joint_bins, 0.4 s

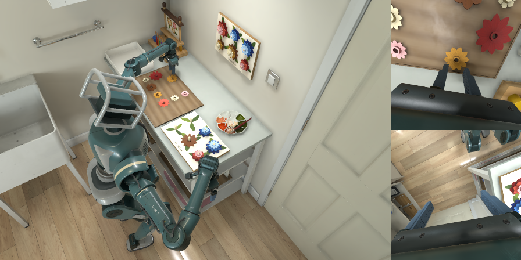R joints 109 81 -88 124 -75 105 -135, 330 -338 182, 0 1 -100, -1 100 1, 110. L joints 87 59 -80 41 84 -94 -13, 500 602 88, -1 0 -100, -11 99 0, 34. Torso joints 310. Base. Camera 35 -843 1335, 26 57 -78, 92 -39 2

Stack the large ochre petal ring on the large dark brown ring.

128 128 128 128 128 128 128 255 112 128 131 129 131 141 128 79 128 128 128 128
